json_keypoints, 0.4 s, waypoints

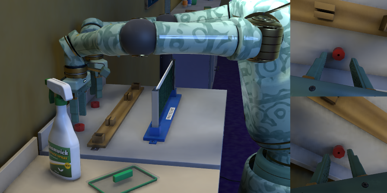R 665 -20 50, -2 -1 -100, -66 75 1, 37. L 654 196 48, -1 0 -100, 6 100 0, 50. Base. Camera 211 1468 538, 18 -93 -31, -98 -19 0
{"right": {"points": [666.6, -19.1, 170.0, 683.4, -41.2, 49.9, 645.8, 1.3, 50.2]}, "left": {"points": [655.8, 195.9, 168.4, 656.2, 230.4, 48.3, 652.2, 160.6, 48.6]}, "base": [0.0, 0.0, 0.000]}

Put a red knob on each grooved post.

{"right": {"points": [670.2, -17.1, 139.1, 694.1, -30.6, 18.9, 644.2, -3.5, 19.3]}, "left": {"points": [654.9, 196.8, 138.3, 652.5, 230.6, 17.9, 655.7, 160.7, 18.6]}, "base": [0.1, 0.1, 0.000]}
